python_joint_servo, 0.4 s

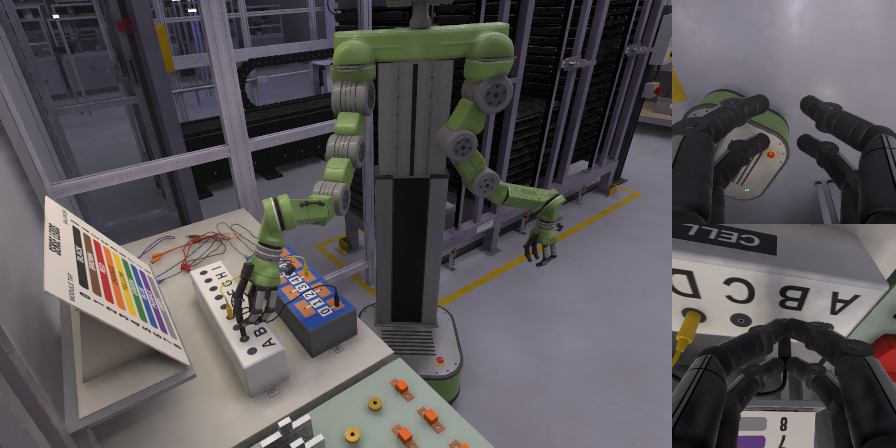R joints 16 31 14 71 23 -107 -34, 675 -419 967, 37 -31 -88, 64 76 0, 0, tips 18 -4 147, 18 7 147, -18 9 147, -18 -8 147. L joints 105 -29 52 51 155 87 -103, 4 489 670, 0 1 -100, 89 47 0, 24, tips 18 20 146, 18 -20 147, -18 -20 147, -18 20 147. Torso joints 743. Base. Camera 1338 -123 1586, -87 -11 -49, -9 99 -6
right.servo_j([0.280, 0.536, 0.243, 1.234, 0.400, -1.872, -0.594])
right.gripper.move(0.000)
right.move_thumb(0.018, -0.004, 0.147)
right.move_index(0.018, 0.007, 0.147)
right.move_middle(-0.018, 0.009, 0.147)
right.move_ring(-0.018, -0.008, 0.147)
left.servo_j([1.831, -0.507, 0.908, 0.885, 2.700, 1.521, -1.792])
left.gripper.move(0.024)
left.move_thumb(0.018, 0.020, 0.146)
left.move_index(0.018, -0.020, 0.147)
left.move_middle(-0.018, -0.020, 0.147)
left.move_ring(-0.018, 0.020, 0.147)
torso.move(0.743)
base.move(0.000, 0.000, 0.000)

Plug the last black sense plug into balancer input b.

right.servo_j([0.282, 0.536, 0.232, 1.225, 0.391, -1.848, -0.608])
right.move_thumb(0.018, 0.007, 0.142)
right.move_index(0.018, -0.009, 0.140)
right.move_middle(-0.018, -0.007, 0.141)
right.move_ring(-0.018, 0.007, 0.140)
left.servo_j([1.829, -0.509, 0.909, 0.886, 2.699, 1.521, -1.790])
left.gripper.move(0.023)
left.move_ring(-0.018, 0.019, 0.147)
